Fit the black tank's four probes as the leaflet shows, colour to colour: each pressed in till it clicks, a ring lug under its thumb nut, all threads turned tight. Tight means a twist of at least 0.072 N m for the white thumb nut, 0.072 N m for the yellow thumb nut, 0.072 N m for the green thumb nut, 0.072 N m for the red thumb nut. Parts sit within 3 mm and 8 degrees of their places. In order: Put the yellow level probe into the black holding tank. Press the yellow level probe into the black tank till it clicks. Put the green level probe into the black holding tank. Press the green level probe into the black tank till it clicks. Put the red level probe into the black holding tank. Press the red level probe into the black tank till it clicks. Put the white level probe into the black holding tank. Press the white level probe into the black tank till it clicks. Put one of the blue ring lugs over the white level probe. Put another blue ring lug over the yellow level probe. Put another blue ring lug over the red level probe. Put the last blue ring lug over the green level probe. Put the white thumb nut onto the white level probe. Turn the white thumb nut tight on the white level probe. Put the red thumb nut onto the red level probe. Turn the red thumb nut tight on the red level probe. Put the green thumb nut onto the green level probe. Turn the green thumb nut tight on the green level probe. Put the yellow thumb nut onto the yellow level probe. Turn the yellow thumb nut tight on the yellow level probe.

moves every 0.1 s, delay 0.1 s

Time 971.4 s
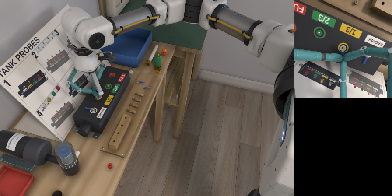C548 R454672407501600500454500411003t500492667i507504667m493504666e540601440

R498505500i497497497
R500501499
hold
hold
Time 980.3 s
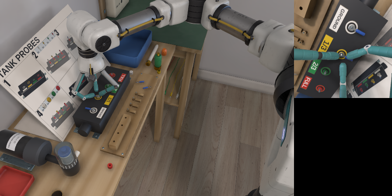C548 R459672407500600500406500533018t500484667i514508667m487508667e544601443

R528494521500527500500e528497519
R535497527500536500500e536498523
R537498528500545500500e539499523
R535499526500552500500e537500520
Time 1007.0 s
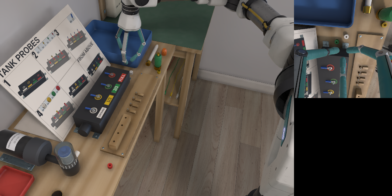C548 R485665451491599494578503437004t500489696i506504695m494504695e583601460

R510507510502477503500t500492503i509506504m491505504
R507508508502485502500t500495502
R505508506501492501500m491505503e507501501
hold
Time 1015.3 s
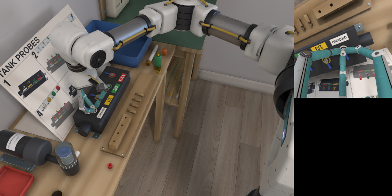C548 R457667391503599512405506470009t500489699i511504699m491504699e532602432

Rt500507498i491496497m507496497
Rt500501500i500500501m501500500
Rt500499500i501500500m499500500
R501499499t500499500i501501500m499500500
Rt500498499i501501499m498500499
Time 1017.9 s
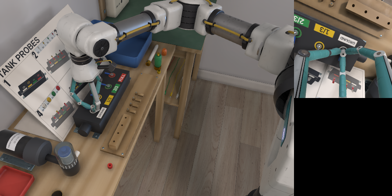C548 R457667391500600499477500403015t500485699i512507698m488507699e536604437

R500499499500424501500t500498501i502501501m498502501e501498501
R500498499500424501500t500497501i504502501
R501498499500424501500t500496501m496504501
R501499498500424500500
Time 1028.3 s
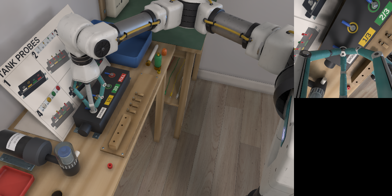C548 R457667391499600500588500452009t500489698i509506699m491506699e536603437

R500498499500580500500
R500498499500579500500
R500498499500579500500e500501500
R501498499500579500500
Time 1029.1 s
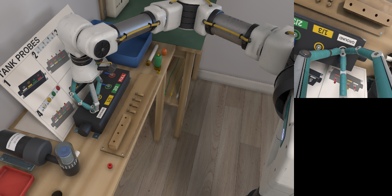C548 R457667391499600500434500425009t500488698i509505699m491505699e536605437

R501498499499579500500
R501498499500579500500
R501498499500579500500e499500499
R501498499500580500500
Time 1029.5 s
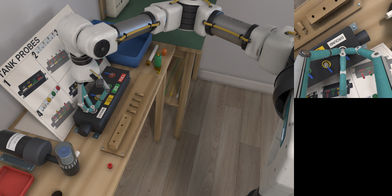C548 R457667391499600500400499503009t500488698i509505699m491505699e536606437

R501498498500580500500
R501498498499580500500
R501498498499579500500e500504500
R501497498499579500500
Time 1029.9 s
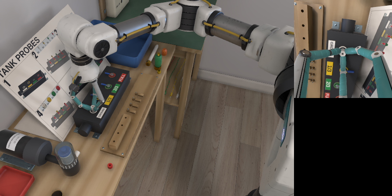C548 R457667391500600500440500580009t500488698i509505699m491505699e536606437

R501497498500579500500
R500498498500579500500
R500498498500566500500e500502499
R500498498500543500500
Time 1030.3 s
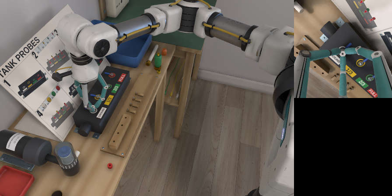C548 R457667391500600500524500597009t500488698i509505699m491505699e536608437

Ri484489493
hold
hold
hold
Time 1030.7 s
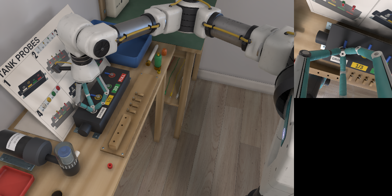C548 R457667391500600500549500587009t500488698i509505699m491505699e536607436

R500498498500475501500t500509497i488492495m512490494
R500498498500450501500t500503499i496497498m504497498
R500498498501430501500t500499500i501500500m500501500
R500498498501422500500t500498500i502500500m500501500e500496501
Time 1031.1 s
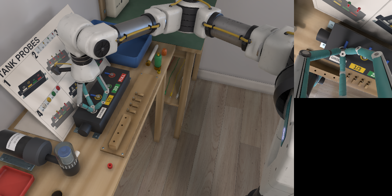C548 R457667391499600500520501598010t500488698i509507699m490505700e536607437

R501498498501421500500t500498500i502500500m499501500
R501499499501421500500t500498500i502500500m499501500
R501499499500421500500t500499500
R500499499500420500500t500501500m500501499e501496501
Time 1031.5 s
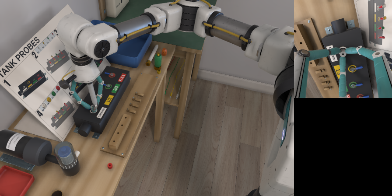C548 R457667391499600500437499578015t500485699i511507699m488506700e536606437

R500499499500420500500t500501500i502501500m499501500
R500499499501420500500t500499501m498501500
R501499499501421500500m498501500
R501499499501421500500e500497500
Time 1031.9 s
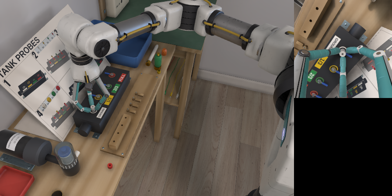C548 R457667391499600500400499500018t500485699i513508699m487508700e536605437

R501499499501421500500t500499500
R501499499501420500500
R501499499501420500500
R500499499501420500500e500497500
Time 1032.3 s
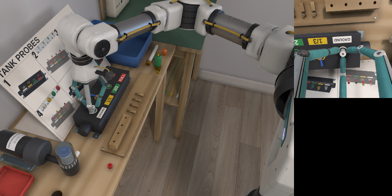C548 R457667391499600500437500422019t500484699i514508700m486508699e536604437

R500498499501421500500
R500498499501421500500
R500498499500421500500
R500499499500420500500e499498500
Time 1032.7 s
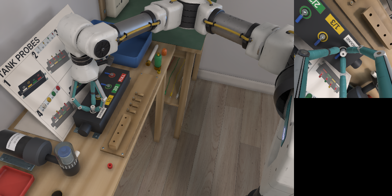C548 R457667391499600500521500402019t500484699i514508700m486508699e536604437

R501499498500420500500
R501498498501420500500
R501499498501421500500
R501499499501421500500e500498500
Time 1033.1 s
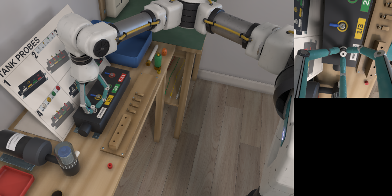C548 R457667391500600500589500455019t500484699i514508700m486508699e536603437

R501499499500421500500
R501499499500425500500
R501499499500445500500
R500499499500469500500
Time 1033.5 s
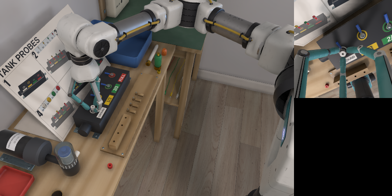C548 R457667391500600500592500539019t500484699i514508700m486508699e536603437

hold
hold
hold
hold
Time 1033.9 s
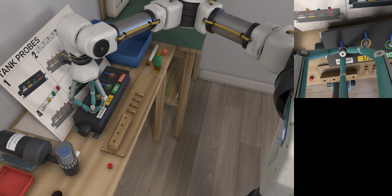C548 R457667391500600500584500554019t500484699i514508700m486508699e536603437

Rt500505500i496497500m504498500
hold
Rt500505500i496497500m504498500
Rt500499500i496497500m501500500
Rt500503499i495497498m504497498
Rt500509497i489494496m511493496
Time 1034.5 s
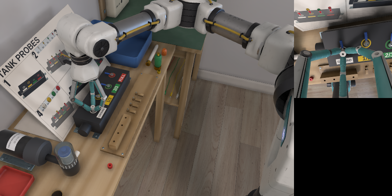C548 R457667391500600500584500554011t500487699i510505700m489506699e536603437

Rt500511496i488493494m513493495
hold
R501499498500513501500
R501499498500537501500m511492495e501499501
R501499498500559500500
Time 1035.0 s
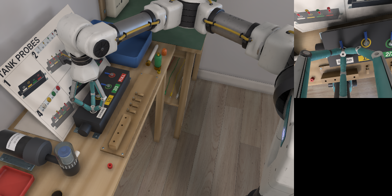C548 R457667391499600500590501543010t500489699i510505699m490507699e537603437

R501499499500573500500
R500499499500577500500i487493495
R500498499500579500500t500511497i485492494m513492495e500501500
R500498499500579500500t500512496i483491493m515491494
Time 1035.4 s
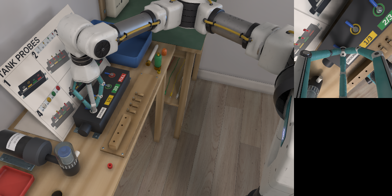C548 R457667391499600500593501462009t500489699i510505699m490506699e536603437

R500498499500580500500t500513495i482491492m516490493
R501499498500580500500
R501499498499580500500e500502500
R501498498499580500500t500512496i482490492
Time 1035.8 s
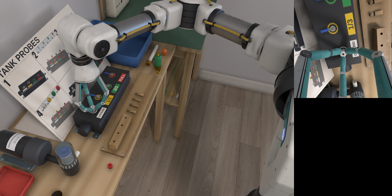C548 R457667391500600500528500404009t500489699i509505699m490505699e536604437

R501498498500580500500
R500498498500579500500
R500498498500579500500e500502500
R500498499500579500500
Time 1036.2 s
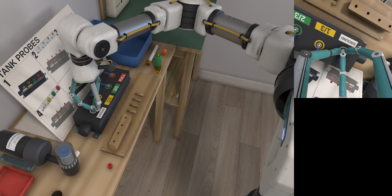C548 R457667391500600500443500418009t500489699i509505699m490505699e536605437

R501498499500580500500m516492494
R500498499500580500500e501502500
R500498498500580501500
R500498498500580501500
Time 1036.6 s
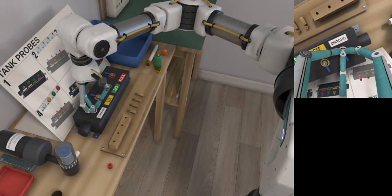C548 R457667391500600500400500492009t500489699i510505699m490505699e536605437

R501498498499580501500e501502501
R500498499499580500500
R500498499499579500500
R500498499500579500500
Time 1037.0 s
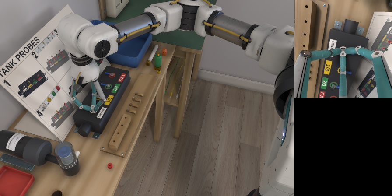C548 R457667391500600500432500573009t500489699i510505699m490505699e536606437

R500498499500579500500e501505500
R500498499500580500500
R500498499500580500500e501502500
R501498499500567500500
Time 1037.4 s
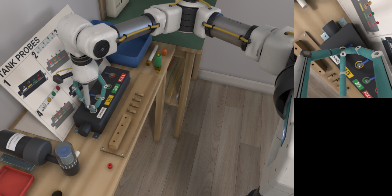C548 R457667391500600500514500599009t500489699i510505699m490505699e536607436

R501498499500543501500
hold
hold
hold
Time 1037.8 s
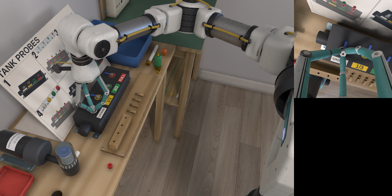C548 R457667391499600500549501587009t500489699i510505699m490505699e536608437

hold
R500498499500475500500t500509497i487493495m513494495
R500498499501450500500t500503499i495498498m504498498
R500498499501430500500t500499500i501500500m499500500e499496500
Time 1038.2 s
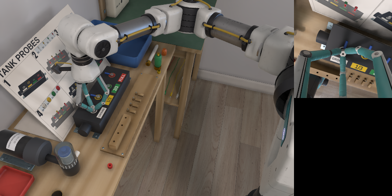C548 R457667391499600500530500595010t500489699i509506699m490506699e536608437

R501498498501423500500t500499500i502500500m499500500
R501498498501422500500t500498500i503500500m499501500
R501499499501421500500t500498500i502500500m499502500
R501499499501421500500t500498500i502501500e499496500
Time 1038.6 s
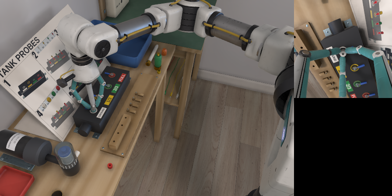C548 R457667391499600500447499585015t500486699i512506699m487507699e536606437

R500499499501420499500m499501500
R500499499500420499500t500499500
R500499498500420499500t500499500i501501500
R501499498500420500500e501497501
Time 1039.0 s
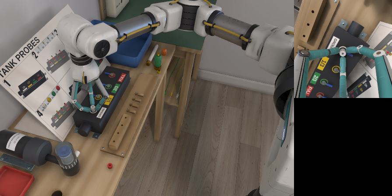C548 R457667391500600500401500512018t500485699i513507699m487508699e536605437

R501499498500420500500m499501500
R501498499501421500500t500499500
R501499499501421500500
R500499499501421500500e501498501
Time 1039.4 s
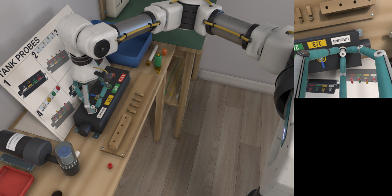C548 R457667391500600500429500430020t500484699i514508699m486508700e536605437

R500499499500420500500
R501499499500420500500
R500498499501420500500e501497501
R501498499501420500500
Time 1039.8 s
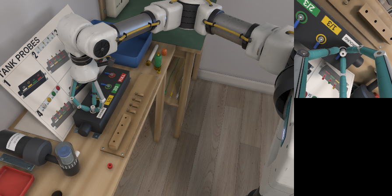C548 R457667391500600500510500401020t500483699i514508699m486508700e536604437

R500498498501420500500
R501499498500421500500
R501500499500421500500e501499501
R501499499500421500500
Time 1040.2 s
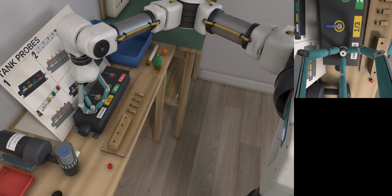C548 R457667391500600500584500445020t500483699i514508699m486508700e536603437

R501499499501420500500
R500499498501420500500e500498500
R500499498500424500500
R500498499500445500500
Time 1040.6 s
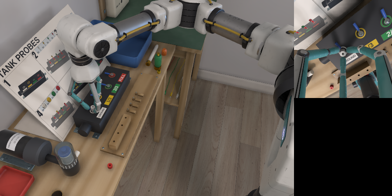C548 R457667391500600500595500530020t500483699i514508699m486508700e536602437

hold
R501499499500488501500
hold
hold
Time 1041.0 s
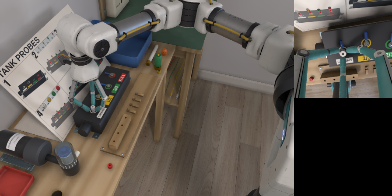C548 R457667391499600500584500555020t500483699i514508699m486508700e536602437

hold
Rt500504500i496498500m504497500
hold
Rt500504500i496498500m504497500
Rt500504500i496498500m505498500
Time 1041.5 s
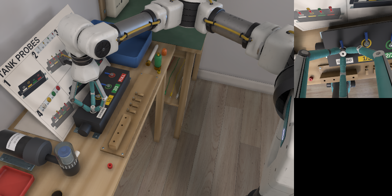C548 R457667391499600500584501555013t500487699i511506700m489506700e537603437

Rt500501500i499500500m501500500
Rt500504498i493496497m507496497
Rt500509496i487492494m513492494
Rt500513495i482490492m518490492
R500498499500514500500
R500498499500537500500
R500498499500559500500i483490493m517492493e499500499
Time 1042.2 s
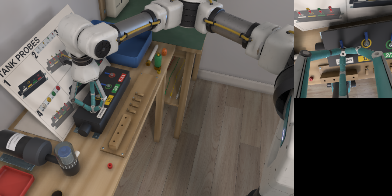C548 R457667391499600500587501549009t500489698i510506699m490505699e536603437

R500498499500573500500
R500498499500578500500
R500498499500579500500e499501499
R500498499500579500500
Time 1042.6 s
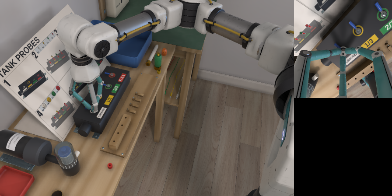C548 R457667391500600500596500473009t500489698i510506699m491505699e536603437

R501498499500579500500
R501498499500580500500e500501500
R501498499500580500500
R501498499500580500500
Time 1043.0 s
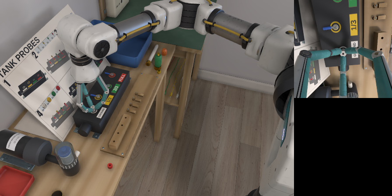C548 R457667391500600500539500408009t500489698i510506699m491505699e536603437

R501498499500580500500e500502500
R501498498500580500500
R501498498500579500500
R501498498500579500500e501502500
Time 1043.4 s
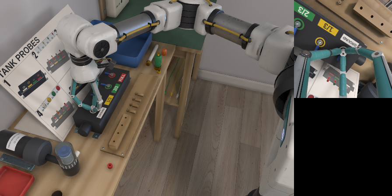C548 R457667391500600500453500412009t500489698i510506699m491505699e536604437

R501498498500579500500
R501498498500580501500
R500498498500580501500e500502500
R500498498500580501500
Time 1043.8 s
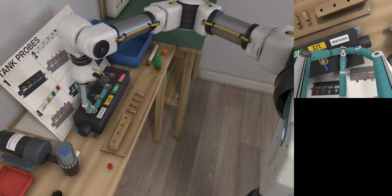C548 R457667391500600500402500481009t500489698i510505699m491505699e536605437

R500498498499580500500
R500498498499580500500
R500498498499579500500e500502500
R500497498500579500500
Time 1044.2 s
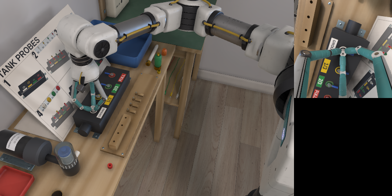C548 R457667391500600500424500565009t500489698i510505699m490505699e536606437

R500497498500579500500
R500498499500580500500
R500498499500580500500e500503500
R500498499500567500500
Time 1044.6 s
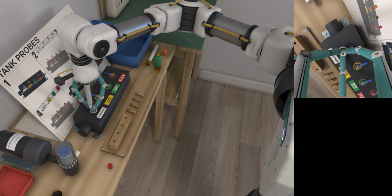C548 R457667391500600500502500600009t500489698i510506699m490505699e536607437

R500497499501543500500
hold
hold
hold
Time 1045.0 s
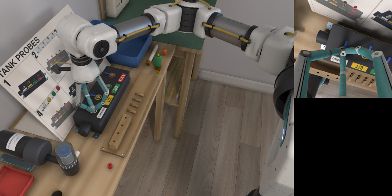C548 R457667391500600500549500587009t500489698i510506699m490505699e536607436

Rt500511497i482490492m518492493
R500498499500496501500t500508497i487492494m514494494
R500498499500475500500t500503499i495497498m505498498
R500498499500451500500t500499500i501500500m499500500
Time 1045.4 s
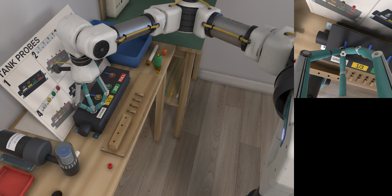C548 R457667391500600500547500588009t500489699i510506699m490505699e536607437

R500498499500432500500t500499500i501500500m499501500e500497500
R501498498500424500500t500498500i502500500m499501500
R501498499500421500500t500498500i502501500m500501500
R501499499500421500500i502501500e501497501
